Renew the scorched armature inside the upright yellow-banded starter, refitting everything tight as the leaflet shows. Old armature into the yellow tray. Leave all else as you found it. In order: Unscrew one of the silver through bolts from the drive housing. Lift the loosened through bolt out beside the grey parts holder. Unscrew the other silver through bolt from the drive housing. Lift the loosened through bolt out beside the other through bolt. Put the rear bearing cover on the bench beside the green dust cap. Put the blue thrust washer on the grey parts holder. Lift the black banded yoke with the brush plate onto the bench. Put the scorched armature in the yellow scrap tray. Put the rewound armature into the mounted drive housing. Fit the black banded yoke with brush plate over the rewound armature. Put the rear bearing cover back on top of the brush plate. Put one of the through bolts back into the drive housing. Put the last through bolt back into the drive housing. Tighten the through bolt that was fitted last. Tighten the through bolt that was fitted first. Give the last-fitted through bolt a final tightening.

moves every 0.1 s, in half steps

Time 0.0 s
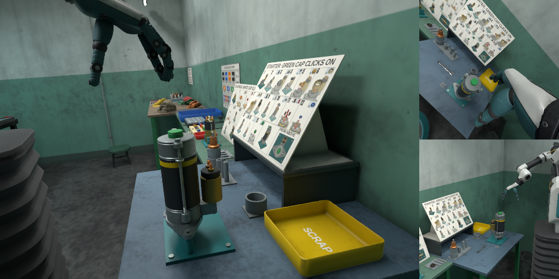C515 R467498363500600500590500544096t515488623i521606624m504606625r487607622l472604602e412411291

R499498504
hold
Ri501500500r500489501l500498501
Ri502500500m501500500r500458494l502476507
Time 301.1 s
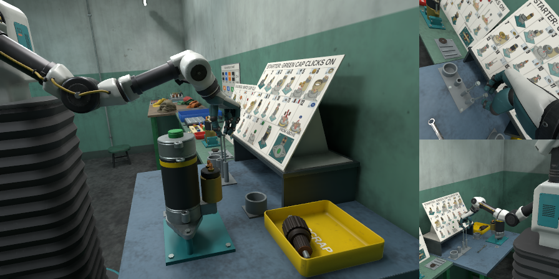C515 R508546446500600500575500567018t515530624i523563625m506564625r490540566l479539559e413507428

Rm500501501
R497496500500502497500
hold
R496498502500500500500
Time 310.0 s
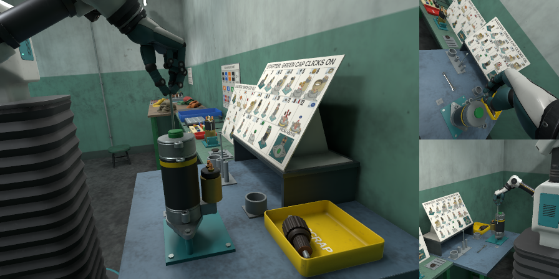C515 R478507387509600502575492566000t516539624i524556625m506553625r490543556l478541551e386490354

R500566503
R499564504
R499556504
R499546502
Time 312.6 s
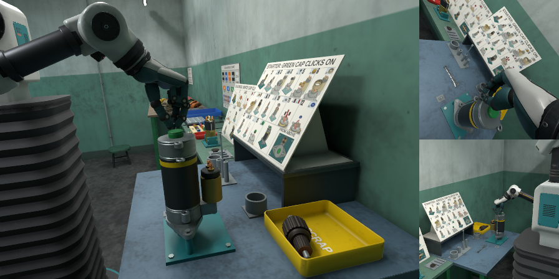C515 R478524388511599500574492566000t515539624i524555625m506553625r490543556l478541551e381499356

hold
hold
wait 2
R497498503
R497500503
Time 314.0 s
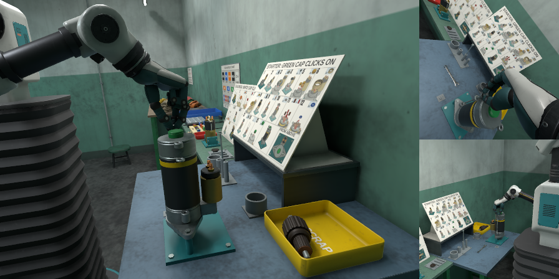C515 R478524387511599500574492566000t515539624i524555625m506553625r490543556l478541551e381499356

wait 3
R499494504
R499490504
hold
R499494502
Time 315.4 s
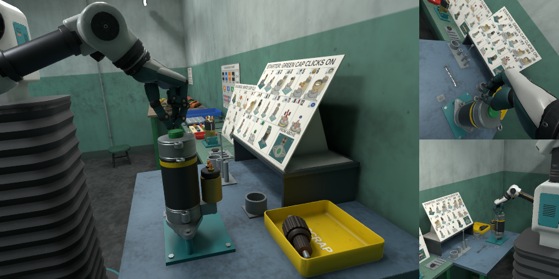C515 R478524387510599500574492566000t515539624i524555625m506553625r490543556l478541551e381499356

hold
hold
hold
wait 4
R497498503
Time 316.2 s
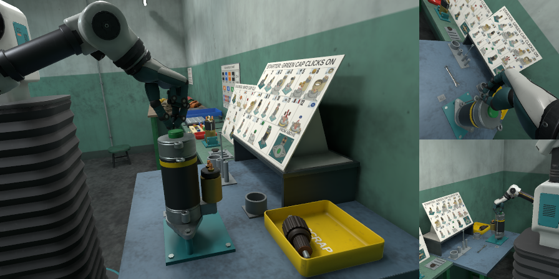C515 R478523387510600500574493566000t515539624i524555625m506553625r490543556l478541551e381499356

R497500503
R499502502
R500502503
R500502503
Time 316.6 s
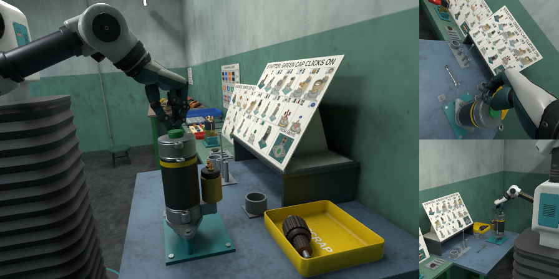C515 R478524387510600500574493566000t515539624i524555625m506553625r490543556l478541551e381499357

R499500502
R499500502
R497502503
R499502502t502509497i497491497m500497499
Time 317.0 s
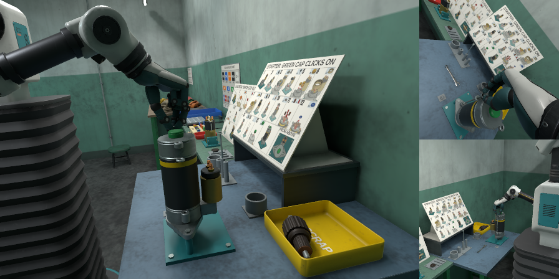C515 R478525387510600500574493566000t515539624i524555625m506553625r490543556l478541551e381500357

R499502502
R499496502
hold
hold
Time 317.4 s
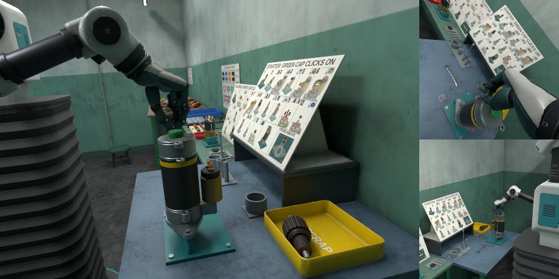C515 R478525388510600500574493566000t516539624i524556625m506553625r490543556l478541551e381500357

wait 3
Rt501506498i499495498m500498499
Rt500501500i500499500m500499500
Rt500498500i500502500m500502500
Rt500496500i500504500m500504500
Rt500492500i500507500m500510500r500499501l500499501
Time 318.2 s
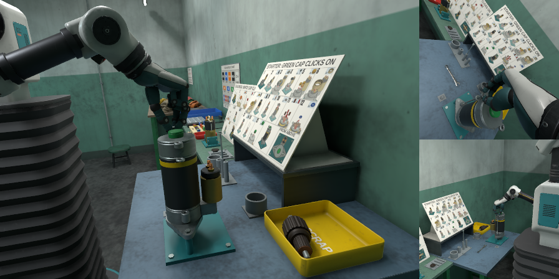C515 R478525387510600500574493566005t516537624i524559626m506555625r490543556l478541551e381499357

Rt500492500i500508499m500512500r500498504l501497503
Rt499495500i499506499m500508500l500498505
Ri499501500m500502500r500499507
Rl500500502
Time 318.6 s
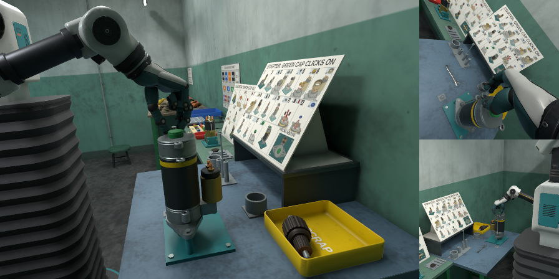C515 R478525387510600500574493566021t515530624i523566625m506565625r490541561l478539555e381500357

Ri500498500r500500504l500501503
R500488506r500500502
R502468513l501500502
R509460529l501500501
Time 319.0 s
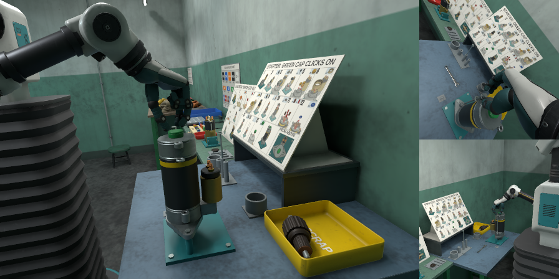C515 R478523388510600500574493566020t515530624i523564625m506565625r490540565l478540558e382499357

R525474563l501500501
R538494591l500500501
R543504606
R543510606499500502500
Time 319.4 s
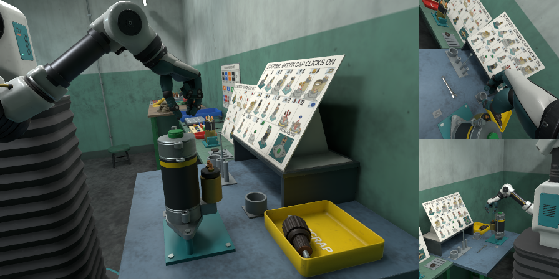C515 R485521404510600500574492566020t515530624i523564625m506564625r490540566l479539559e395512379

R542518605497500503500
R538524599499500504500
R537532598499500504500
R537536598499500504500
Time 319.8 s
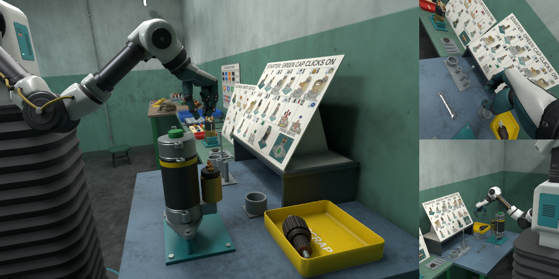C515 R494526426506600500575495566020t515530624i523564625m506564625r490540566l479539559e405516408

R537538598499500504500
R538538596500500506500
R538538594500500506500
R534534583
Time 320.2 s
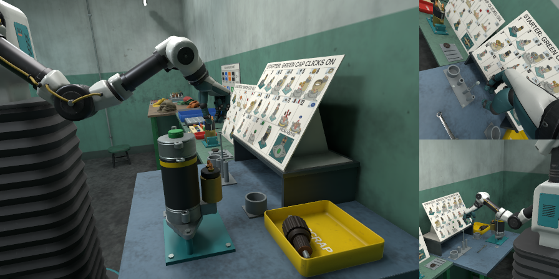C515 R502534444502600500574499567020t515530624i523564625m506564625r490540566l479539559e410511427

R526526565499502502500
R514516541
R504504520
R499500504501500498500
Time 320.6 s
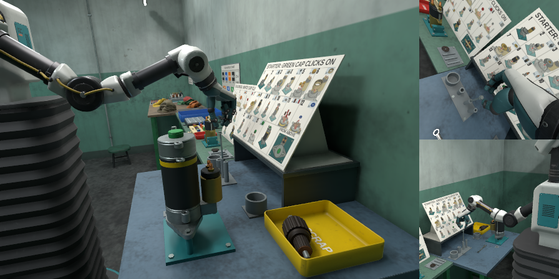C515 R507540456500600499575501566020t515530624i523564625m506564625r490540566l479539559e413507434

hold
hold
hold
hold
hold
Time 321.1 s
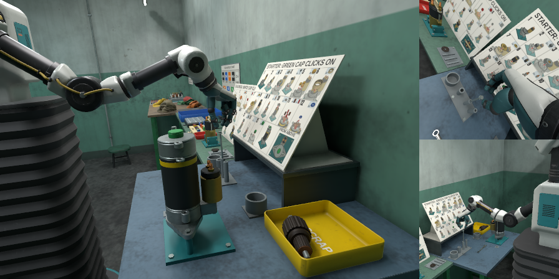C515 R507540456500600500575500566020t515530624i523564625m506564625r490540566l479539559e413507434

R494510500
R493524499
R493530499
R497522500500500500500
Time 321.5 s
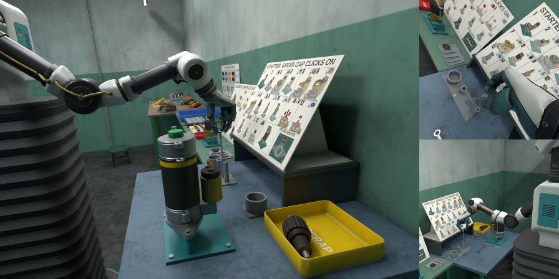C515 R506545455500600500575500566020t515530624i523564625m506564625r490540566l479539559e411508434

R497512500
hold
hold
hold
Rt500505500i500496500m500496500
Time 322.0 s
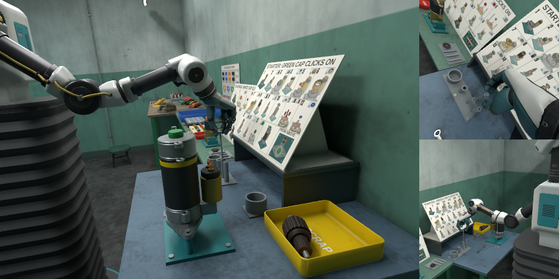C515 R506546455500600500575500566019t515530624i523564625m506564625r490540566l479539559e411509434

hold
Rt500505500i500496500m500495500
Rt500504500i500496500m500495500
Rt500504500i500496500m500495500
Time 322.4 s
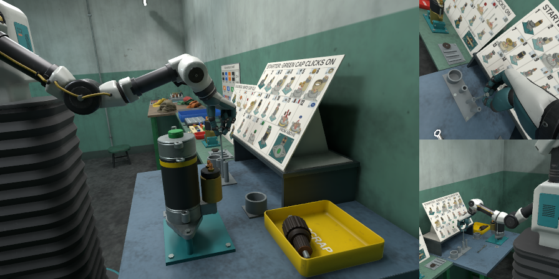C515 R506546455500600500575500566008t515536624i524559625m506558625r490540566l479539559e411509434

Rt500504500i500496500m500495500
Rt500499500i500501500m500495500
Rt501504498i500498499m500499499
Rt501509497i499496498m500499498r500500498l500500498
Rr500500497l501500497
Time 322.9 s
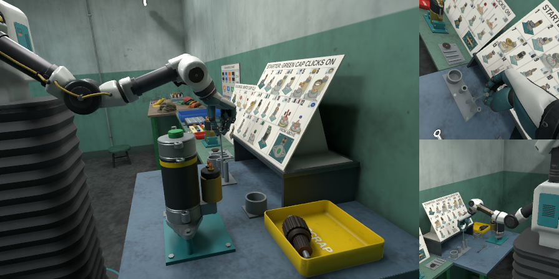C515 R506546455500600500575500566004t515537624i524558625m507555625r490540565l478539559e411509434

R497488503m500498499
R497472503i499495498r500500497l501501498
R499448502r500500497l500500498
R499426502l500500498
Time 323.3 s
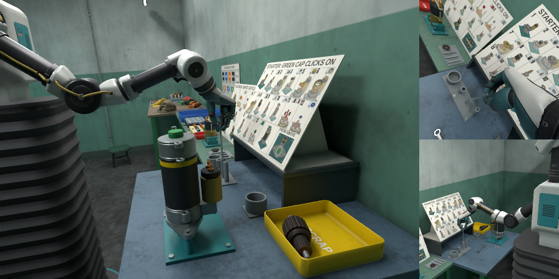C515 R506541455500600500575500566001t515539624i524557625m507555624r490540561l479540555e412508434

R499412502i499496499r500500497l500500498
R496408502l500501498
R492408485r500501497l500501498
R483414459t501507498i499495499m499498499l500501498
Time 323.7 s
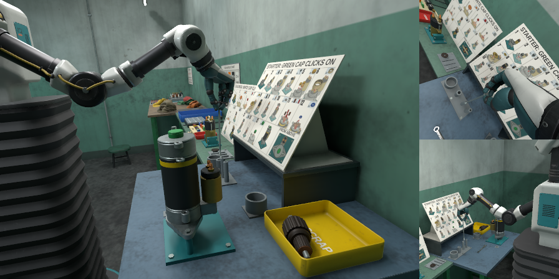C515 R506523454500600500575500566002t515539624i524557625m507555624r491541558l479541553e415503434

R478418436m499497499
R475422428t501508497i499494498r499501499l500501499
R475420425
R473422427t500509497i499494498m500497499r499501499
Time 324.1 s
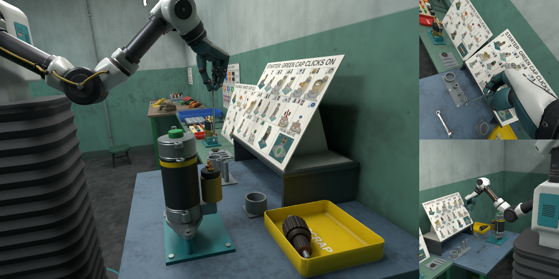C515 R501507439500600500575500566000t515540623i524556625m506554624r490542557l478542551e418501423

R472424428r500502499
R470426424
R466434420
R461442416
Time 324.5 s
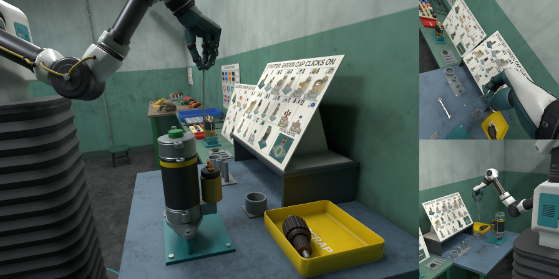C515 R495492423500600500575500566000t515540623i524556625m506554625r490543556l478542551e420497408

R457452412
R452464411
R450472412
R448478410
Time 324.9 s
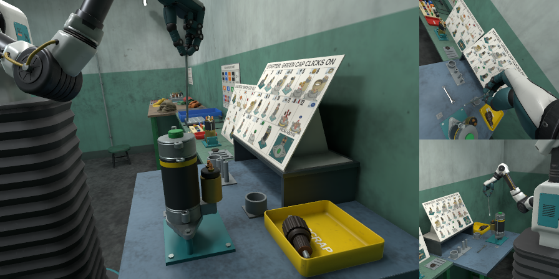C515 R486485404500600500575500566000t515540623i524556625m506554625r490543556l478542551e415494385

R456482410
R470486406
R490490407
R509494413i498493497m500496498
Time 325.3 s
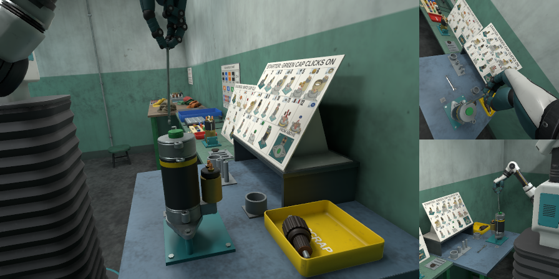C515 R480482383500600500575500566000t515540623i524556625m506554625r490543556l478542551e404486364

R521498418
R525502422
R522506429
R514508444
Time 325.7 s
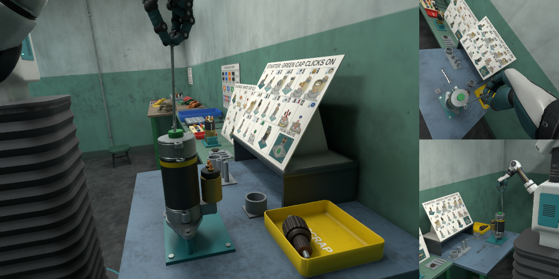C515 R485483367500600500575500567000t514540624i524555625m506554624r490543556l478542551e405480363

R504508464
R499502486
hold
hold
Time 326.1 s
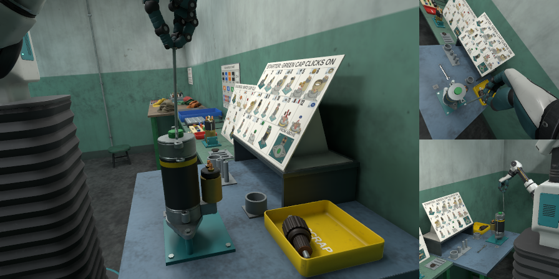C515 R486485361500600500575500566000t514540624i524555625m506554624r490543556l478542551e406479363

hold
hold
hold
hold
R492500506501500496500
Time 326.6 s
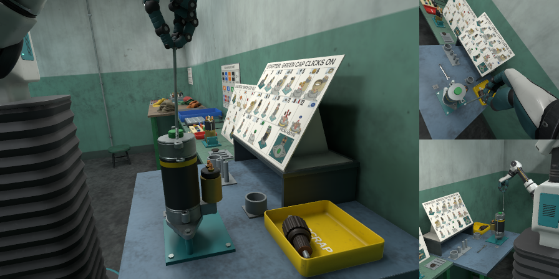C515 R486485361500600500575500566000t514540624i524555625m506554624r490543556l478542551e406479363

R485504514502500491500
R483506514504500490500
R483506514504500493500
R488502511
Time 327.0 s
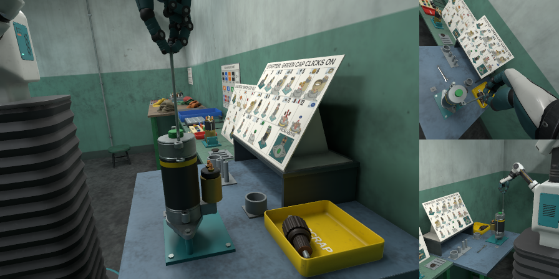C515 R484487364506600502575495566000t514540624i524555625m506554624r490543556l478542551e397480356

R495500506501500498500
hold
hold
R497496503
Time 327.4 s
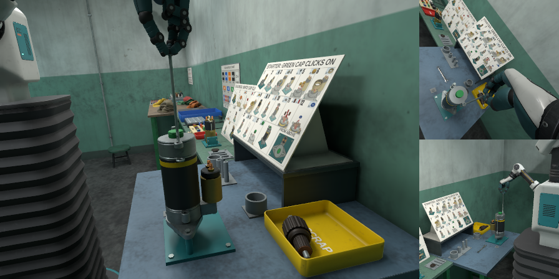C515 R483487364506600502575494566000t514540624i524555625m506554624r490543556l478542551e396480355

hold
hold
hold
hold
R497498503
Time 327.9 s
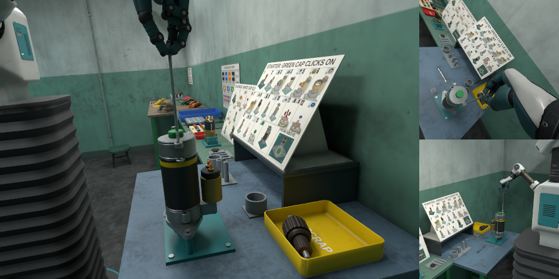C515 R483487364506600502575494566000t514540624i524555625m506554624r490543556l478542551e396480355

R497500503
R497502503
R497504503
R497504503
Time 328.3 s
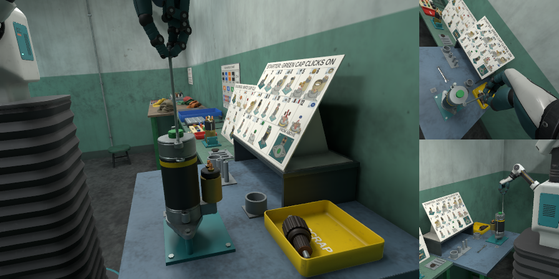C515 R483488365506600502575494566000t514540624i524555625m506554624r490543556l478542551e395481355

R497504503
R497506503
R497508503
R497508503
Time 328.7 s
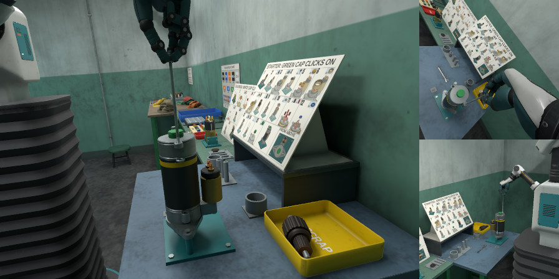C515 R483491365506600502575494566000t514540624i524555625m506554624r490543556l478542551e394481354

R499506502
R499506502
R497508503
R497508503
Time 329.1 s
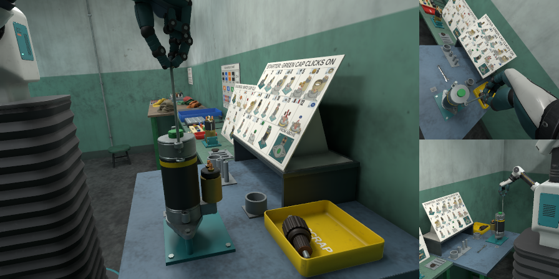C515 R483493365506600502575494566000t514540624i524555625m506554624r490543556l478542551e393482354

R497506503
R497506503
R497506503
R497506500
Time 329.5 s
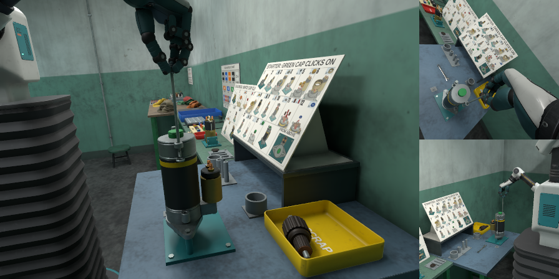C515 R483495365506600502575494566000t514540624i524555625m506554624r490543556l478542551e392482353

R497506500
R497506503
R497504503
R497502503
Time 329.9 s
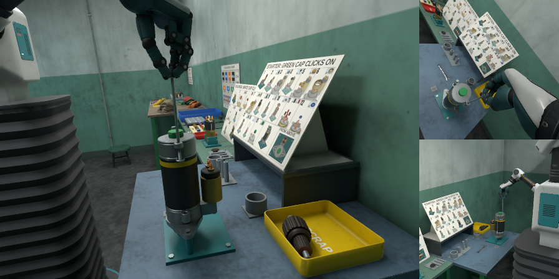C515 R483497365506600502575494566000t514540624i524555625m506554624r490543556l478542551e392483353

R499502502
hold
hold
hold
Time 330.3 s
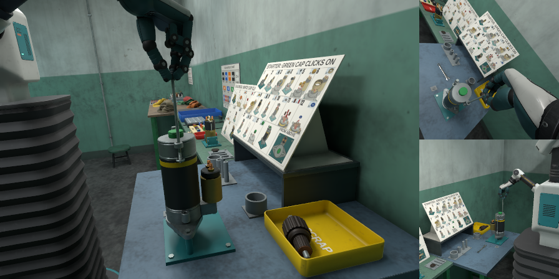C515 R483498365506600502575494566000t514540624i524555625m506554624r490543556l478542551e391483353

R496518502
R496542502
R497558503
R497562503
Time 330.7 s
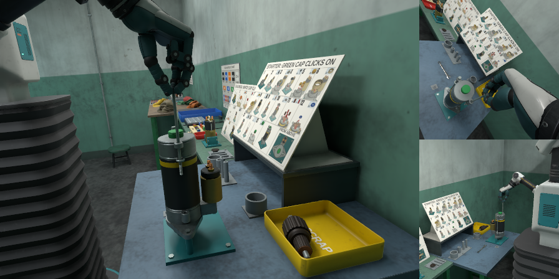C515 R483506365506600502575494566000t514540624i524555625m506554624r490543556l478542551e389485352

R497564503
R497564503
R497558503
R497546503
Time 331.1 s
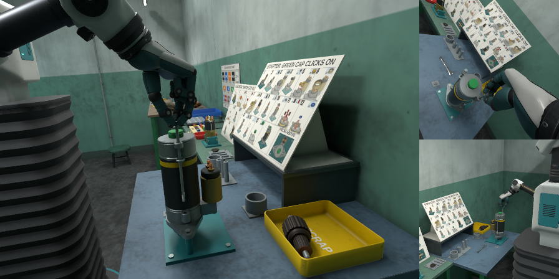C515 R483520365506600503575494566000t514540624i524555625m506554624r490543556l478542551e386489353

R497524503
hold
hold
hold
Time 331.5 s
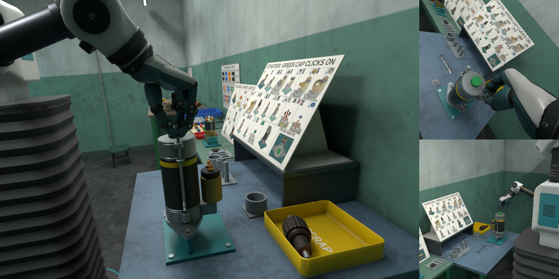C515 R483523365506600502575494566000t514540624i524555625m506554624r490543556l478542551e385491354

hold
hold
R499496502
hold
hold
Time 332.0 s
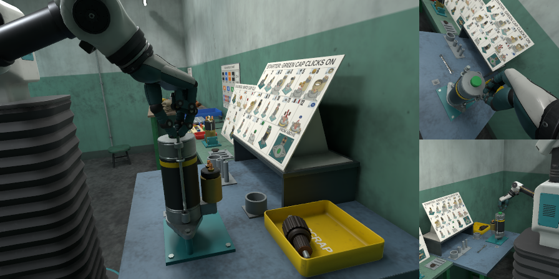C515 R483523365506600502575494566000t514540624i524555625m506554624r490543556l478542551e386491354

R497498500501500498500
R497500500504500498500
hold
hold
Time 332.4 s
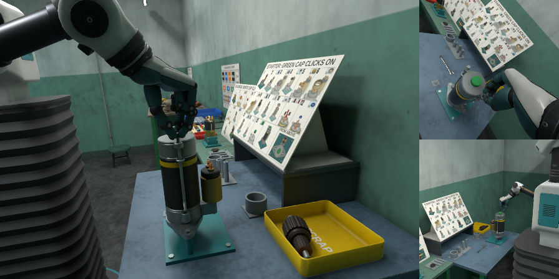C515 R483524365507600504575492566000t514540624i524555625m506554624r490543556l478542551e385490353

hold
hold
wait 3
R499496502498500499500
hold
